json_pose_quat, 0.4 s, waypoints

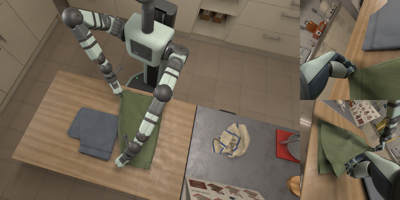R 363 -24 78, -5 2 -100, 54 84 -1, 0, tips 12 45 100, 19 50 106, 3 37 101, -11 40 102. L 712 205 58, 0 1 -100, -94 34 0, 0, tips 12 -40 102, 19 -45 106, 4 -42 105, -10 -38 102. Base. Camera 708 350 1142, -34 -16 -93, -48 88 3
{"right": {"position": [0.363, -0.024, 0.078], "rotation": [0.025, -0.284, -0.958, -0.003], "gripper": 0.000, "thumb": [0.012, 0.045, 0.100], "index": [0.019, 0.050, 0.106], "middle": [0.003, 0.037, 0.101], "ring": [-0.011, 0.040, 0.102]}, "left": {"position": [0.712, 0.205, 0.058], "rotation": [0.003, -0.572, 0.820, 0.004], "gripper": 0.000, "thumb": [0.012, -0.040, 0.102], "index": [0.019, -0.045, 0.106], "middle": [0.004, -0.042, 0.105], "ring": [-0.010, -0.038, 0.102]}, "base": [0.000, 0.000, 0.000]}

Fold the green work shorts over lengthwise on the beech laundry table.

{"right": {"position": [0.360, -0.016, 0.095], "rotation": [0.034, -0.271, -0.962, -0.004], "thumb": [0.019, 0.073, 0.078], "index": [0.015, 0.021, 0.091], "middle": [0.004, 0.034, 0.099]}, "left": {"position": [0.712, 0.209, 0.068], "rotation": [0.006, -0.569, 0.822, -0.004], "thumb": [0.019, -0.073, 0.078], "index": [0.015, -0.018, 0.090], "middle": [0.004, -0.030, 0.097]}}
